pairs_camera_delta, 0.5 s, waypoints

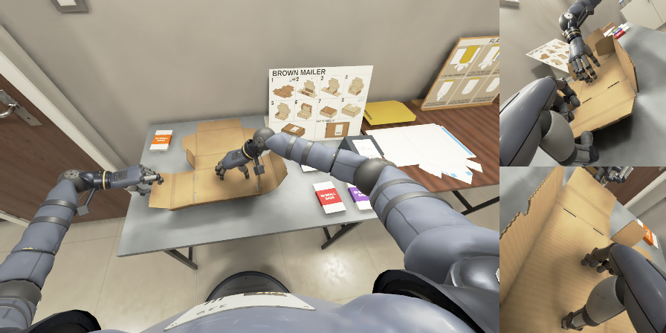R -59 40 731, 0 58 81, -100 0 0, 87, tips 15 -2 125, 21 96 126, 3 103 125, -13 100 121, -28 99 105. L -335 75 674, 48 38 79, -82 51 25, 25, tips 17 -19 106, 16 -75 107, 6 -44 74, -10 -40 66, -22 -39 60. Base. Head -6 54. Camera 629, 0 -59 -81

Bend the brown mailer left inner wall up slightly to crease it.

R: position x=+5 y=+11 z=+13 rotation rx=-0.6 ry=+2.0 rz=-1.6 grip=-14 thumb thumb_x=+1 thumb_y=+5 thumb_z=+1 index index_x=+0 index_y=-2 index_z=+0 middle middle_x=+1 middle_y=-3 middle_z=+1 little little_x=+0 little_y=+0 little_z=+0 | L: position x=+33 y=-21 z=-16 rotation rx=-2.1 ry=-4.3 rz=+3.5 grip=-1 thumb thumb_x=-1 thumb_y=-1 thumb_z=+0 index index_x=+0 index_y=+0 index_z=+1 middle middle_x=+0 middle_y=+0 middle_z=+0 little little_x=+0 little_y=+0 little_z=+0 | base forward=+0 left=+0 turn_left=+0.0 | head pan=+0.2 tilt=+0.0
